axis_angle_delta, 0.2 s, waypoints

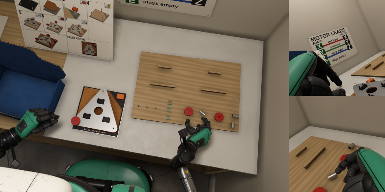R 385 -413 78, 73 18 -66, 24 -97 1, 29, tips 15 16 124, 15 77 126, 6 44 74, -10 40 66, -22 39 60. L 314 130 133, 43 -63 -64, -59 34 -73, 0, tips 15 -36 125, 16 -57 125, 6 -44 74, -10 -40 66, -22 -39 60. Base. Camera 124 -239 1146, 30 4 -95, 12 -99 0

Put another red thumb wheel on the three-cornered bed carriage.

right position: 0.7 -4.6 -0.2; rotation: 0.01 -0.07 -1.00 6.8; gripper: 2.9; thumb: 0.0 0.0 0.0; index: 0.0 0.0 0.0; middle: 0.0 0.0 0.0; ring: 0.0 0.0 -0.1; little: 0.0 0.0 0.0
left position: 0.0 0.0 0.0; rotation: 0.82 0.11 0.56 0.2; thumb: 0.0 0.0 0.0; index: 0.0 0.0 0.0; middle: 0.0 0.0 0.0; ring: 0.0 0.0 0.0; little: 0.0 0.0 0.0
base: 0.0 0.0 0.0
